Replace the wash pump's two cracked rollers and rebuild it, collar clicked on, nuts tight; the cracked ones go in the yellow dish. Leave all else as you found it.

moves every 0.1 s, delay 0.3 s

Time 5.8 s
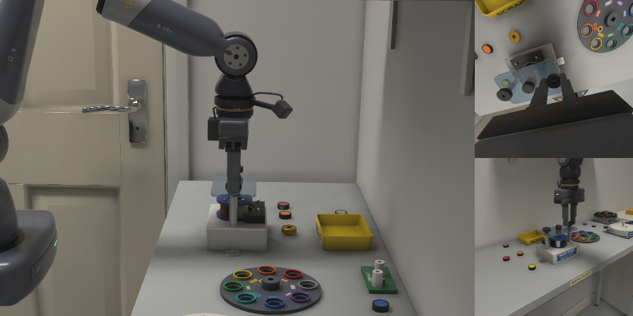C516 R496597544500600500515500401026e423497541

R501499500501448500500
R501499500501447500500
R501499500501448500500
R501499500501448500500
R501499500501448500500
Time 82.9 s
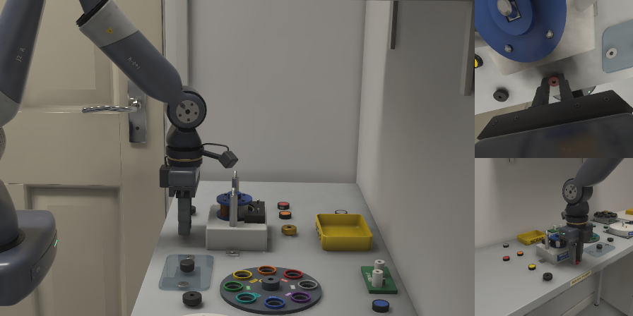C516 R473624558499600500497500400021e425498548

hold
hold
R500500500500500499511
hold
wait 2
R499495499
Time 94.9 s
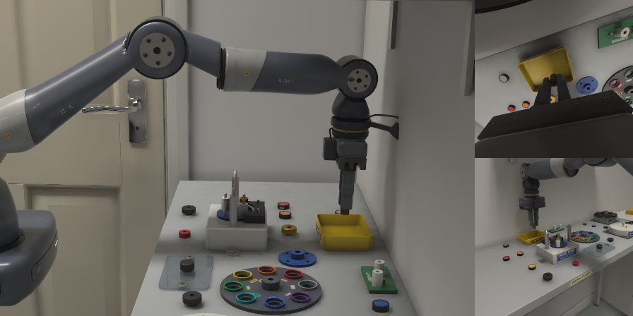C516 R547608552499600500497500400015e464537545

hold
hold
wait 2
R498506498
R497514497
R497518497
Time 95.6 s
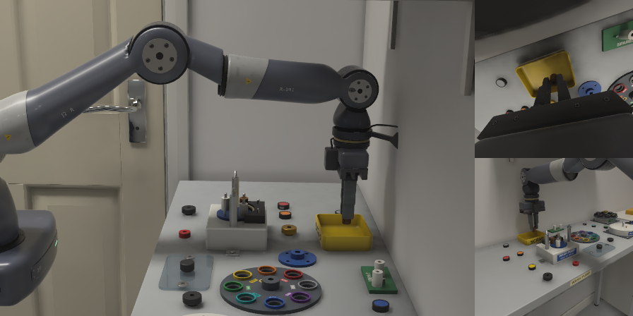C516 R547612552500600500497500400015e464539545

R498517498501500499500
R499513499
R499508500
R499503500
hold
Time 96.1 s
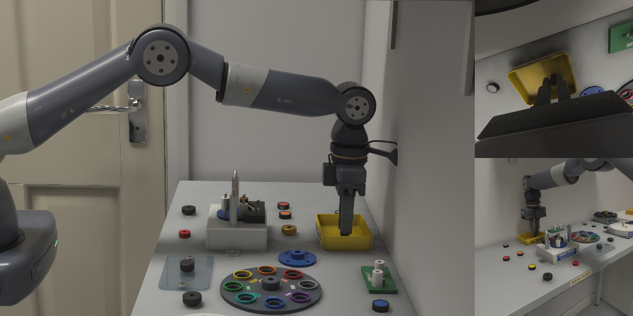C516 R547620551500600501498501400015e465540545

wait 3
R499501499500500500510
R499501499500500500508
R499500500
hold
R499493500
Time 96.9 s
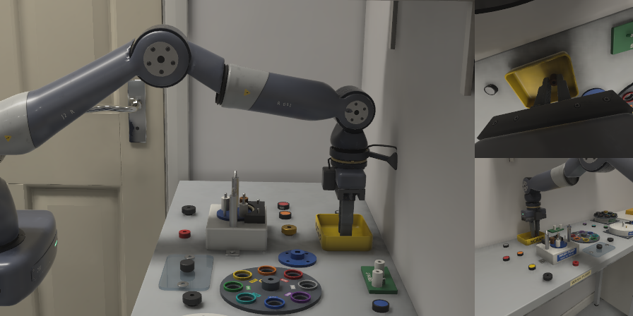C516 R547621551500600500498500400023e465540545

R499484499500500499500
R500474496500500497500
R501467491500500495500
R503467481500500493500
R506472469500500492500
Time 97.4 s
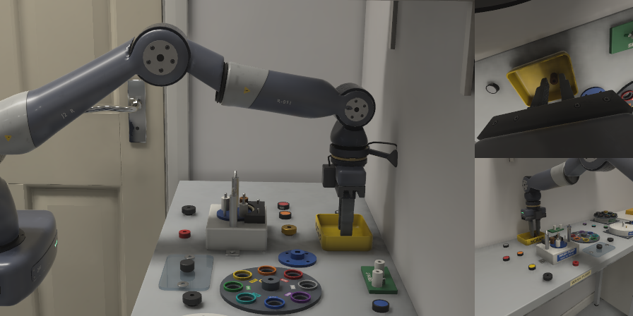C516 R547617551501600500498500400023e463537545

R508481460500500493500
R509490454499500493500
R509497452499500494500
R509502452500500495500
R509509456
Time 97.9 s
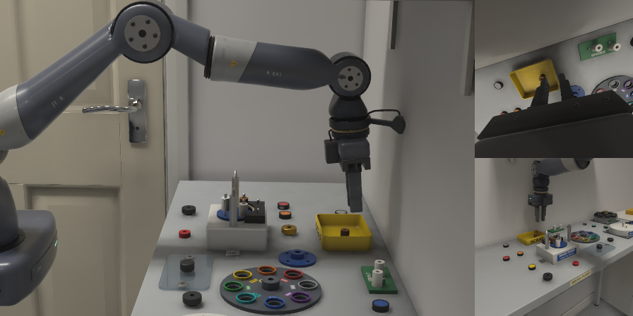C516 R549603539513599500498501400023e459529539

R507517464
R504520476
R501519487
R500513495
hold
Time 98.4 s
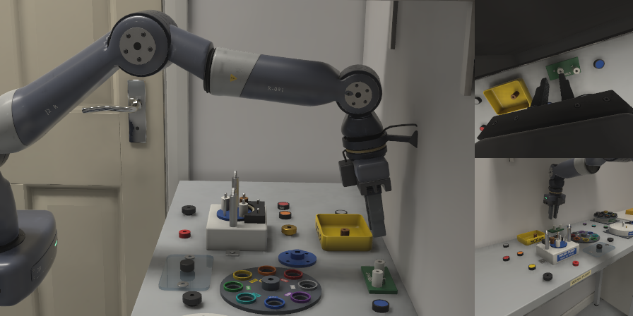C516 R555608514519598500498501400023e462536526

R499501501
hold
hold
R499499500500500499500
hold
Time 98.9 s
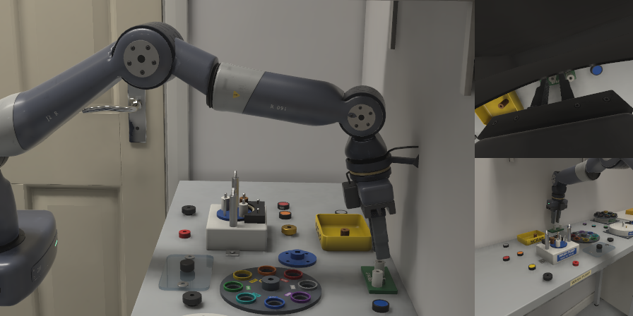C516 R555613512519598500498500400023e463537525

hold
hold
R499507502
R499514503
R499515503
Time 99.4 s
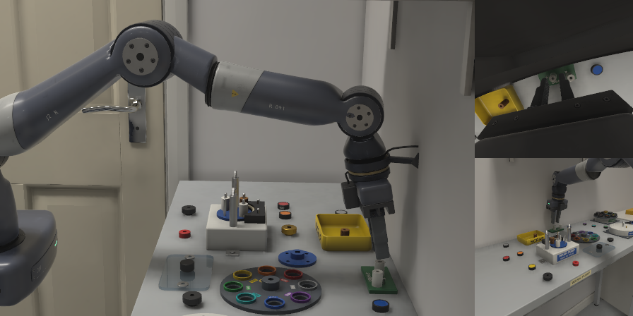C516 R555613512520598500498500400023e462536525

R499511501
R499506500
hold
hold
R499499500500500500487
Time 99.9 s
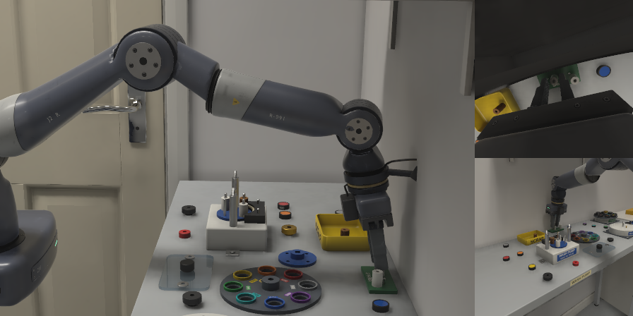C516 R555619513520598500498500400023e463538526

hold
hold
hold
hold
R499499499500500500495
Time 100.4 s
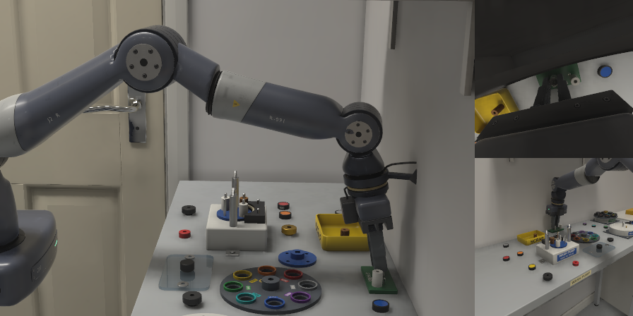C516 R555619513520598500498500400015e464539526

R499499499500500500504
R499499500
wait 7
R499488500
R497476501
R491466505
R483462511
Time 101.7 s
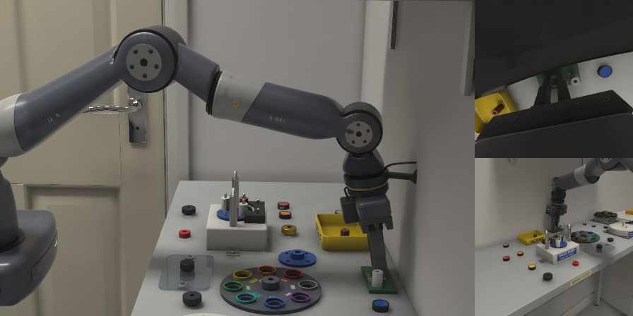C516 R555619513520598500498500400015e464539526

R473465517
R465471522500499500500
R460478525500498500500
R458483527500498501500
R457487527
